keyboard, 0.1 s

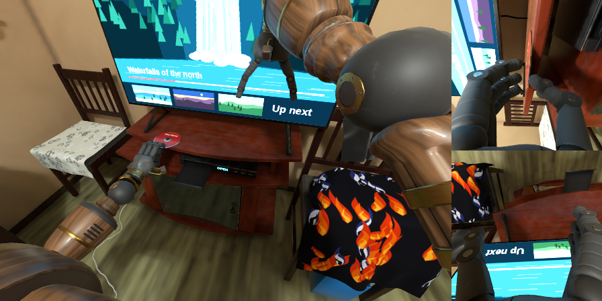R 114 205 512, 0 100 0, -97 0 26, 126, tips 0 -75 145, 23 74 147, 0 74 147, -23 74 147. L -279 481 600, 22 2 98, 0 100 -2, 10, tips 0 12 143, 23 -15 146, 0 -15 146, -23 -15 146. Camera 1147, 0 63 77, 100 0 0

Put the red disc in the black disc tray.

L> d1 f1 w4 z5
